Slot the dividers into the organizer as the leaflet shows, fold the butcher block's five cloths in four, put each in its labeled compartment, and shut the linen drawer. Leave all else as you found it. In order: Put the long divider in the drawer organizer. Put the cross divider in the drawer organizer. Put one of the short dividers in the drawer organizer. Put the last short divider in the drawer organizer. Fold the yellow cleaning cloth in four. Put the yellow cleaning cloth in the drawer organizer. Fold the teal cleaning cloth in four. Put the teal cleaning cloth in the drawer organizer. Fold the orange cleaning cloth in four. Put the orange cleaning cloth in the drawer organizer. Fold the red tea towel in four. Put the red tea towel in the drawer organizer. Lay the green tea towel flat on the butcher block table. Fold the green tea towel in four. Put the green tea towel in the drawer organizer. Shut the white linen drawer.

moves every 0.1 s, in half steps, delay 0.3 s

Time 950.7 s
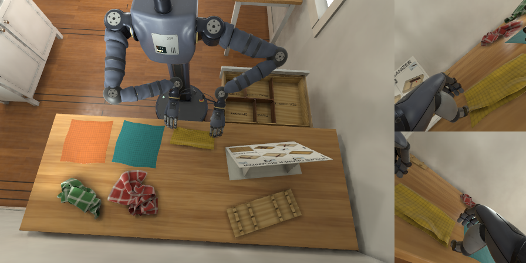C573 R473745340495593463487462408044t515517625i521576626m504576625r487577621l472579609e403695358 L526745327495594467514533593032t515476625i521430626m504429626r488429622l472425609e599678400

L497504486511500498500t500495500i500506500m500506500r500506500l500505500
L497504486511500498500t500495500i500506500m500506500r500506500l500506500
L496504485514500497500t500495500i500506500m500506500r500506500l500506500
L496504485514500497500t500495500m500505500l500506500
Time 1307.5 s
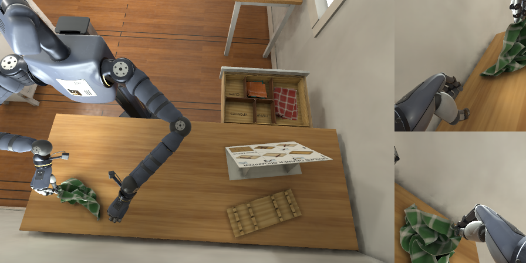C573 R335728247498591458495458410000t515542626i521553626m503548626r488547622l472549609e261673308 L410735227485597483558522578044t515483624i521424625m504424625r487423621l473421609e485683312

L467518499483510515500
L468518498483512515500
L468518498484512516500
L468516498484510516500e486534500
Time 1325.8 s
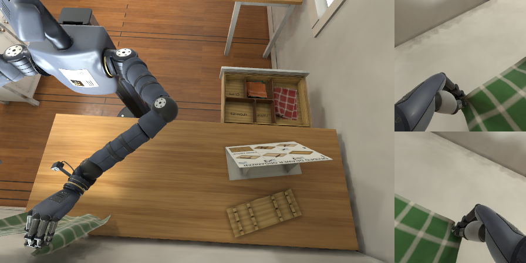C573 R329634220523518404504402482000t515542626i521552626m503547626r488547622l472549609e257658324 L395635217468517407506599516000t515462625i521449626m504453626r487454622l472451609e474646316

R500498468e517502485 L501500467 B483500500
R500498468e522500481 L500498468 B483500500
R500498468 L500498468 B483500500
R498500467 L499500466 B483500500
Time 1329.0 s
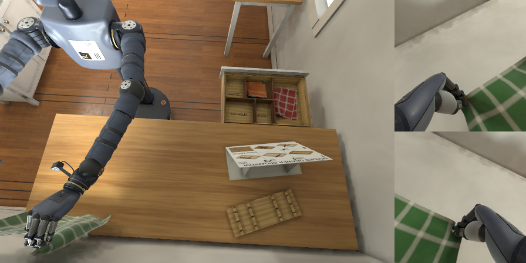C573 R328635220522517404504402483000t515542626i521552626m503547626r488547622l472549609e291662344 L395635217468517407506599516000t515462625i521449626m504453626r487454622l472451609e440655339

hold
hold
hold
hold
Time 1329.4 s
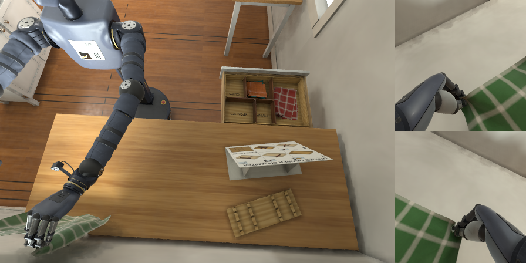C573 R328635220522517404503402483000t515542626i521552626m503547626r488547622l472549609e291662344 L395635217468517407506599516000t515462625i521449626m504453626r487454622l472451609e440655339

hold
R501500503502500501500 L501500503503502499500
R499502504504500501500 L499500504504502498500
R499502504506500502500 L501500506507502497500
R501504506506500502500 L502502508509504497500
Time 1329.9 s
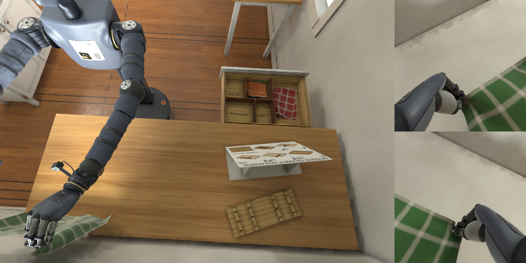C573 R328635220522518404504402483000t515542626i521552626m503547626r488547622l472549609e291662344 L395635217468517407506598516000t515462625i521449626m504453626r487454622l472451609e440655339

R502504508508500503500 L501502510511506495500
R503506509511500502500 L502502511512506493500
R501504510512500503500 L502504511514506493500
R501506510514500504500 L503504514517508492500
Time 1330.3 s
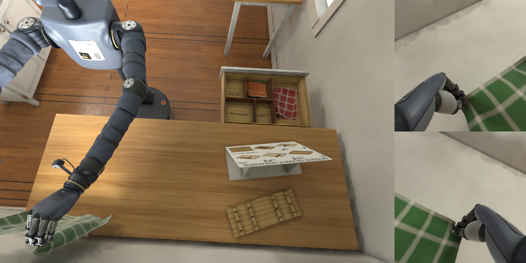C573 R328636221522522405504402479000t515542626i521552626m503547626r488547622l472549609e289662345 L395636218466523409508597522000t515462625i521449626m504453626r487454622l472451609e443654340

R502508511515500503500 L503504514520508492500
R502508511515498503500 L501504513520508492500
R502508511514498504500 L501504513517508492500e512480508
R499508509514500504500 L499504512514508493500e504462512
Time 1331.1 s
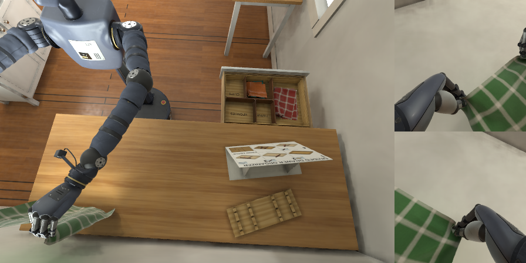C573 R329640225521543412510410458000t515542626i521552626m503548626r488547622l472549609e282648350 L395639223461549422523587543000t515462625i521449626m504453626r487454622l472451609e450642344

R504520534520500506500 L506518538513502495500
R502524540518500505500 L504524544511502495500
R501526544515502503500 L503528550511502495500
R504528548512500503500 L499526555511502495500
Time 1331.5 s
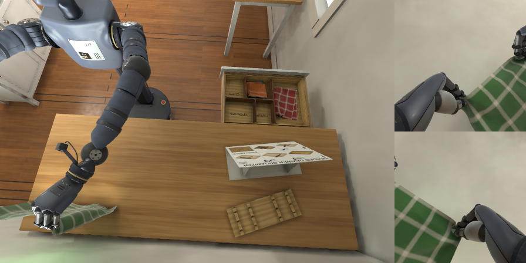C573 R330645231519556419513417446000t515542626i521552626m503548626r488547622l472549609e282636354 L396642230461559429528581551000t515462625i521449626m504453626r487454622l472451609e453633349

R501528552511500502500 L501526556508500496500
R501528552511500502500e472486527 L501524556507498497500
R503528550511500502500e470496523 L502526554507498497500
R503528550508500503500e469502520 L500528553508498496500
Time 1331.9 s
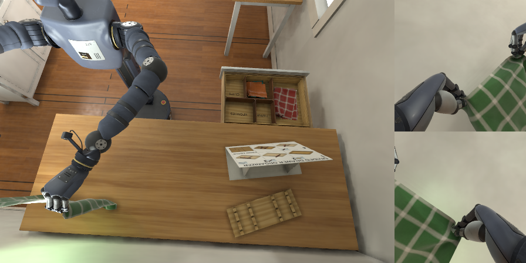C573 R330650240518563424514422439000t515542626i521552626m503548626r488547622l472549609e278630359 L397647239463564433531577556000t515462625i521449626m504453626r487454622l472451609e464639351

R503528550508500503500e471500522 L501530552508496496500
R503530550508500503500e468508519 L501530552507494497500
R503530550506500502500e469512518 L501532552507492497500
R504532548507500500500e473508518 L500532550507492497500
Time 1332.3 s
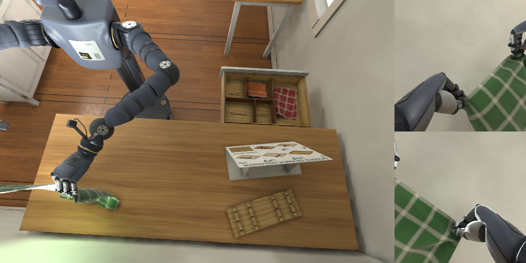C573 R330657251516568428515426434000t515542626i521552626m503548626r488547622l472549609e272629364 L397653251466568436532573561000t515462625i521449626m504453626r487454622l472451609e475648355

R502530547506500502500e478502519 L500532550507494497500
R503530550506498502500 L501532552504494498500
R503530550506498502500e473512518 L503534550505492496500
R504530548508500503500e474518514 L501532549507492497500
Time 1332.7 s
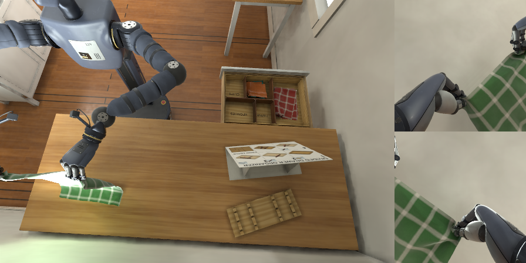C573 R331663262516571431515430431000t515542626i521552626m503548626r488547622l472549609e265631368 L398660262471572437529570565000t515462625i521449626m504453626r487454622l472451609e481653358

R502532547509500501500e479514513 L501532549507492497500
R502534547507500500500 L501536549507494497500
R503536545506500502500 L500538546507496497500
R504538544508500503500 L501538544508496498500
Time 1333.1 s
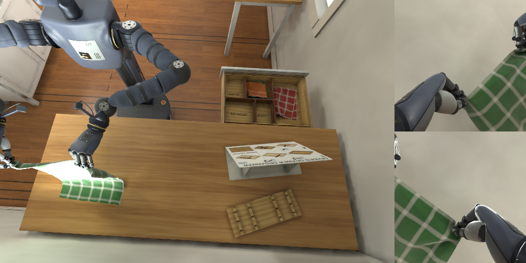C573 R332671274515575435517434427000t515542626i521552626m503548626r488547622l472549609e259634373 L398668274477575438526566570000t515462625i521449626m504453626r487454622l472451609e486657362

R502540540508500503500 L504542541509498497500
R500542539509500501500e493504507 L502544540509500497500e511504512
R502544537511500502500e489514505 L500544539509500497500
R502542537509500504500e487526501 L502544537508500496500
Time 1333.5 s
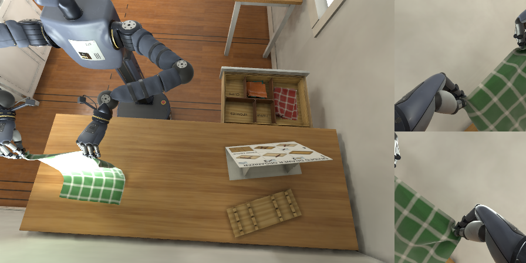C573 R332679283514578439518437424000t515542626i521553626m503548626r488547622l472549609e256637375 L399677284480578442526562574000t515462625i521449626m504453626r487454622l472451609e489660365

R502544537508500503500 L500546539508500496500
R503544536509500501500 L500546539508500498500
R503544536509500501500 L502546537508500498500
R503544538509500501500 L502546537509500497500
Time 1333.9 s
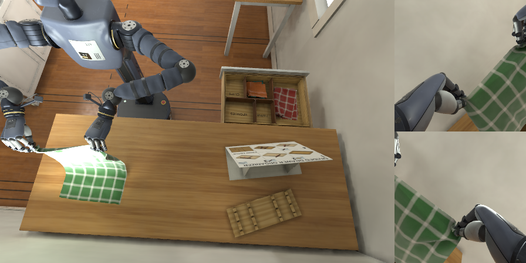C573 R332687290513582444519442420000t515542626i521553626m503548626r488547622l472549609e254640375 L399685291481582446527557577000t515462625i521449626m504453626r487454622l472451609e490661366

R503544538508500503500 L502546537509500497500
R502544537509500504500e499508497 L503546538509500497500
R502544537511500502500e494518498 L503546538509500497500
R503544538509500501500e488532499 L502544537509500497500
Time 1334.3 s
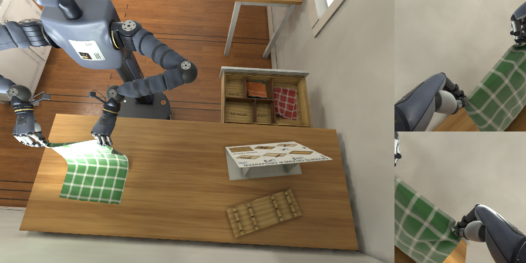C573 R333697298512585449519447417000t515542626i521553626m503548626r488547622l472549609e252644375 L400695299483585451528552581000t515462625i521449626m504453626r487454622l472451609e492664368

R502546537508500503500 L500544539507500497500
R501546534508500503500 L500546539507500497500e504510505
R503544536506500502500 L502548537507500497500
R503546536504500501500 L504548534
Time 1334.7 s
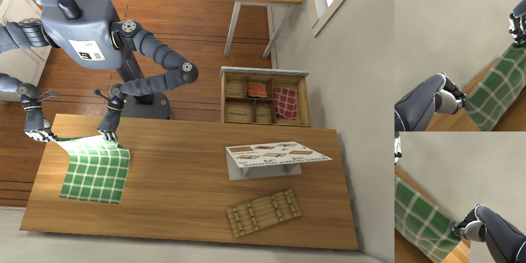C573 R333708308510589455520454414000t515543626i521553626m503548626r488547622l472549609e250650375 L400706309485589457529546584000t515462625i521449626m504453626r487454622l472451609e493669370

R503548536504500501500 L501550534503500499500
R502548533e492544497 L501550534503500499500
R502548533e494550498 L502550533
R500550532 L502550533
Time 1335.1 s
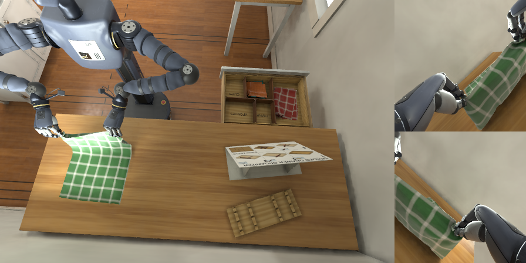C573 R334716314510590458520457412000t515543626i521553626m503548626r488547622l472549609e250654374 L401716315486590459529543585000t515462625i521449626m504453626r487454622l472451609e494671371

R502550533 L501550534
R502550533 L502550533
R502550533e498550503 L502552533
R502550533e497552505 L502552533
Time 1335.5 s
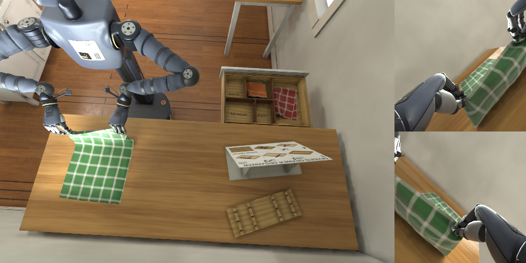C573 R334727321509591459520458412000t515543626i521553626m503548626r488547622l472549609e249663373 L401726323486591460529542586000t515462625i521449626m504453626r487454622l472451609e494678372

R501548534 L501550534
R502548533 L502550533e497526508
R502548533e499550512 L502550533e496528507
R502546530e499552516 L500548532e498526506
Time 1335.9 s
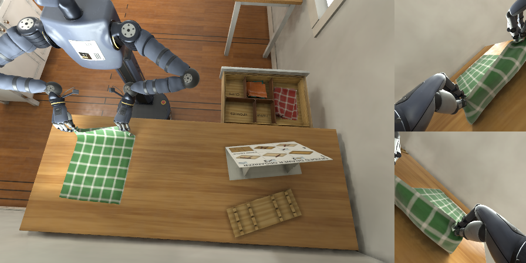C573 R334738328509591459520458412000t515543626i521553626m503548626r488547622l472549609e249673373 L401737330486591460529542586000t515462625i521449626m504453626r487454622l472451609e495685375

R499542526e499540512 L500542529
R500536524e505528503 L500534524
R501530520e504520501 L503530521
R502524516 L503526517
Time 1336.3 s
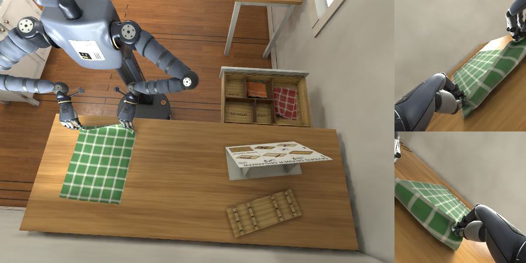C573 R335748335509591459520458412000t515543626i521553626m503548626r488547622l472549609e250684375 L402748337486591460529542586000t515462625i521449626m504453626r487454622l472451609e494691376

R501520513 L501520513
R501516513e499518509 L499516512
R500510507e499514509 L500510507
hold
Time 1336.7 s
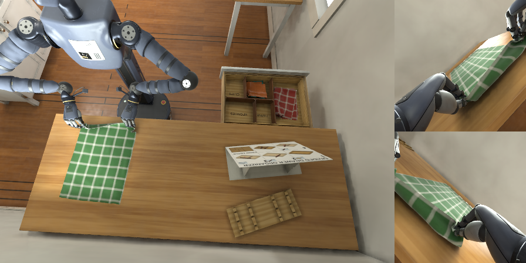C573 R335754339509591459520458412000t515543626i521553626m503548626r488547622l472549609e251689376 L402754341486591460529542586000t515462625i521449626m504453626r487454622l472451609e493695378

hold
hold
hold
hold
hold
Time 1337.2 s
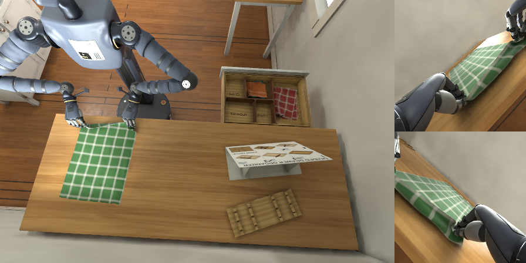C573 R335756340510591459520458412000t515543626i521553626m503548626r488547622l472549609e251691377 L402755342486591460529542586000t515462625i521449626m504453626r487454622l472451609e493696378

hold
R502500508 L503500507
R500502517 L502502516
R500504524 L501504520
R499504526 L500504522
R500504524 L501504520
R503506521 L501504520
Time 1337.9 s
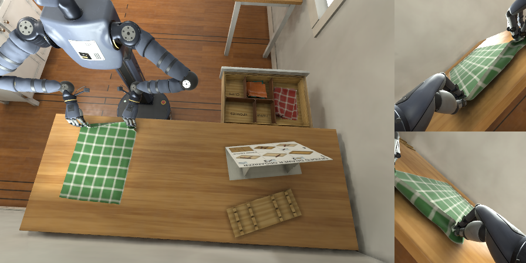C573 R335756342510591459520458412000t515543626i521553626m503548626r488547622l472549609e251692377 L402756343486591460529542586000t515462625i521449626m504453626r487454622l472451609e493697379

R502504516e497516515 L503502514
R501502510e494516520 L502502508
R498500506
hold
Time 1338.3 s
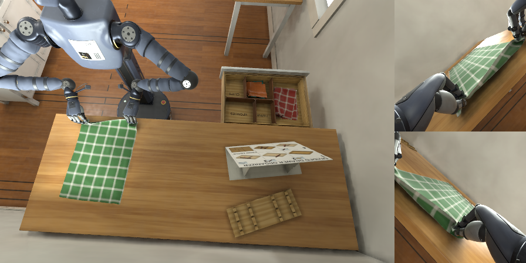C573 R335757347509591459520458412000t515543626i521553626m503548626r488547622l472549609e251695379 L402756348486591460529542586000t515462625i521449626m504453626r487454622l472451609e493699381

hold
hold
hold
Ri499489496m501494497 Lr500499500
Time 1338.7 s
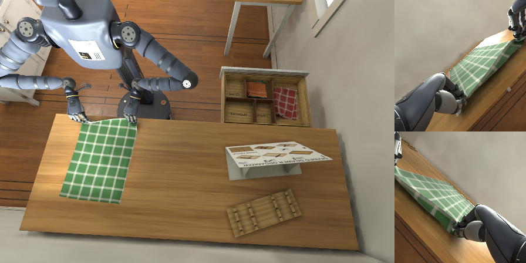C573 R335757349510591459520458412000t515543626i521553626m503548626r488547622l472549609e250697381 L403757349486591460529542586000t515462625i521449626m504453626r487454622l472451609e494699381

Rt501511496i500496498m501501498r499506501l499506501 Lt501489496i499504498m500497499r500493501l499494501
Rt500493499i500509499m501512500r499513501l498513502 Lt500505499i500490501m500490499r499485501l498487501
Rt501484499i500518500m500521500r499523501l500523500 Lt500516499i500482500m500479501r500478500l499478500
Rt500478499i500519499m501519500r500518500 Lt500519500i500480499m500478500r500483500l501481499
Rt500482499i500514499m500514499r501509499 Li500486499r501492499
Rt499491499i500505499r501505499l501505500 Lt500506500r501494500l501494499
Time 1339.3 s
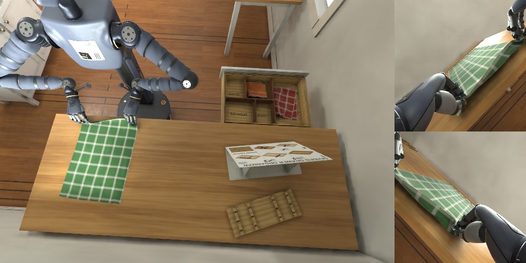C573 R335757348509591459520458412000t515541625i521556627m504555626r487556622l471558610e250697381 L403757349486591460529542586001t515462624i521445626m504447625r487443622l471442610e494699381

Rt500498500m500503500 Lt500501500i500499500m500498500
Rr500503500 Ll500499500
hold
hold
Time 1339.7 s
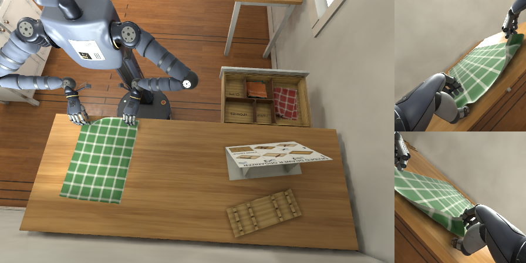C573 R335757348509591459520458412036t515521624i521573625m504572625r488571622l472574609e250697381 L403757349486591460529542586037t515479624i521427625m504427625r488429622l472426609e494699381

R502498501 L499498502
hold
L499498502
R499498502 L501498503
R501496503 L501496503
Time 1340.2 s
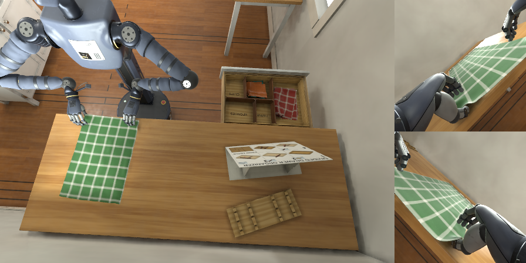C573 R336757349509591459520458412036t515521625i521573625m504573625r488572622l473575610e250697381 L403757349486591460529542586036t515479624i521428625m504427625r488427622l472425609e494699381

R501496503 L501496503497500501500
R498490503491500499500 L502490501491500503500
R495482504483500496500 L505484503485502504500
R493476503482500495500 L506476502481502507500
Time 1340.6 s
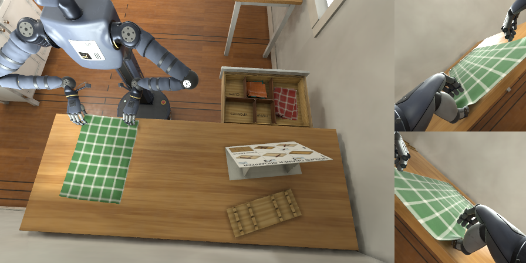C573 R336756349510591459520458412036t515521625i521573625m504573625r488572622l473575610e250697381 L403756349486591460529542586036t515479624i521428625m504427625r488427622l472425609e494699381

R493472500479500495500 L507472500481500507500e509494511
R492472497479500495500 L507472497481500507500
R493474496482500495500 L506474494481500507500
R495484497489500498500 L505484496
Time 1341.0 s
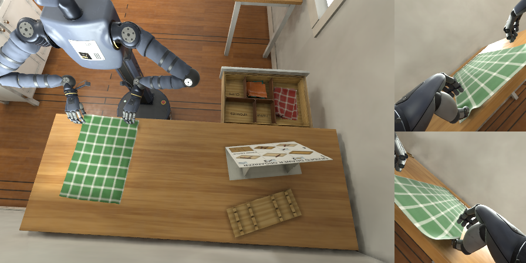C573 R334751349512584447519446418036t515521625i521573625m504573625r488572622l473575610e248697385 L404751349482584449528554579036t515479624i521428625m504427625r488427622l472425609e496698385

R498496499496500499500
hold
hold
hold
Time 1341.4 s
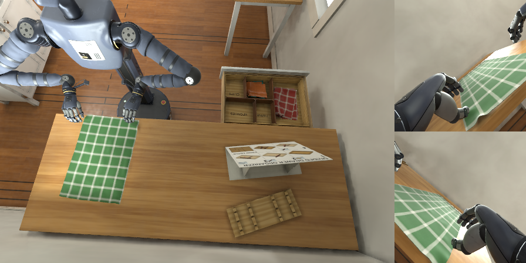C573 R334747348514579440518439423036t515521625i521573625m504573625r488572622l473575610e247697387 L404747348480579442526561575036t515479624i521428625m504427625r488427622l472425609e497698386

hold
R499496490504502501500 L499496487503498499500
R500490476509504501500 L499490473508496498500
R500486461513506502500 L497486457514494497500
R499482451518508502500 L496482445518492495500
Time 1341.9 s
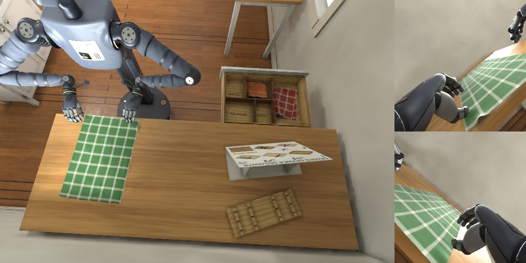C573 R334747348514579440518439423036t515521625i521573625m504573625r488572622l473575610e247697386 L404747348480579442526561575036t515479624i521428625m504427625r488427622l472425609e497697386

R497478440521510505500 L495478432522492493500e485464451
R496476430524512504500 L495476422526490491500
R497480426527514503500 L494480416527490492500
R495488425527514503500e519462457 L495490415528490495500
